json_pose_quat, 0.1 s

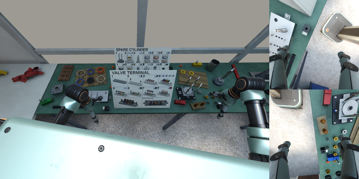R 457 -440 159, 2 -2 -100, 99 10 2, 126, tips 0 -75 146, 12 74 147, -12 74 147. L 304 300 129, 0 0 -100, -85 -53 0, 126, tips 0 75 145, 12 -74 147, -12 -74 147. Base. Camera 119 11 788, 50 8 -86, 17 -99 0
{"right": {"position": [0.457, -0.440, 0.159], "rotation": [0.013, 0.671, 0.742, 0.000], "gripper": 0.126, "thumb": [0.000, -0.075, 0.146], "index": [0.012, 0.074, 0.147], "middle": [-0.012, 0.074, 0.147]}, "left": {"position": [0.304, 0.300, 0.129], "rotation": [0.001, 0.873, -0.487, 0.000], "gripper": 0.126, "thumb": [0.000, 0.075, 0.145], "index": [0.012, -0.074, 0.147], "middle": [-0.012, -0.074, 0.147]}, "base": [0.000, 0.000, 0.000]}

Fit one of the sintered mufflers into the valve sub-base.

{"right": {"position": [0.464, -0.423, 0.155], "rotation": [0.006, 0.693, 0.721, -0.001]}}
